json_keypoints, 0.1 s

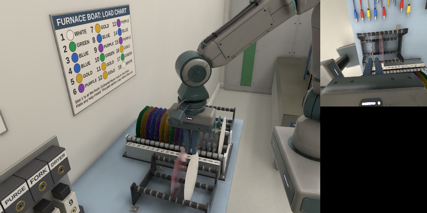R 456 229 187, 1 -1 -100, 99 -17 1, 8. Base. Camera 404 749 572, 22 -87 -44, -97 -22 -5
{"arm": {"points": [454.9, 230.7, 307.3, 441.8, 231.9, 187.2, 469.4, 227.0, 187.4]}, "base": [0.0, 0.0, 0.000]}

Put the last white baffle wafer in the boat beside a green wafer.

{"arm": {"points": [453.0, 232.7, 301.7, 439.1, 234.2, 181.7, 467.7, 229.2, 181.8]}, "base": [0.2, 0.0, 0.000]}
